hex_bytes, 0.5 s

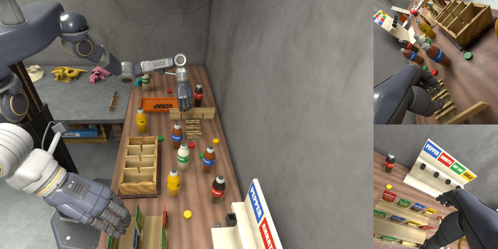R -173 484 240, 0 100 0, 99 0 -14, 96, tips 15 -12 123, 21 106 124, 4 106 125, -13 107 122, -28 104 102. L 3 708 940, 11 99 1, -4 0 100, 18, tips 15 -30 125, 21 -63 126, 4 -63 125, -13 -64 122, -27 -66 109. Base. Camera 834, 2 66 75, 100 -4 0

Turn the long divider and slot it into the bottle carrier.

8048017FF80080080000080080080080080080080080080080080080080080080047BA4590A7FF7BD7C3CF5800800800800800800800800800800800800800800800800800800
